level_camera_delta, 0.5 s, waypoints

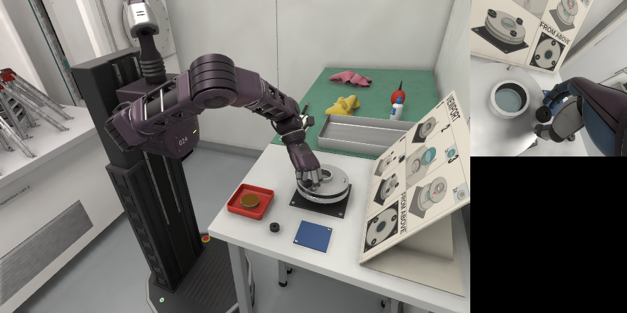R 149 491 599, 0 100 0, 38 0 -92, 35, tips 12 15 104, 20 62 105, 5 63 104, -8 34 50, -18 34 45. Base. Camera 1432, -6 54 84, 99 10 0

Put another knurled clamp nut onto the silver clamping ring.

R485473487500479500504t501498501i500502501m500502501r500501505l500499504 B500500500
